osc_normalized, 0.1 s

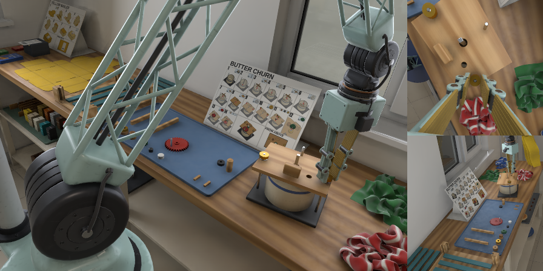R 652 -222 168, -1 0 -100, 87 -49 -1, 27. Base. Camera -148 -395 716, 67 53 -53, 65 -76 7

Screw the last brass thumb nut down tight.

[0.000, 0.000, 0.000, -0.004, 0.005, -0.243, 0.78, 0.000, 0.000, 0.000]
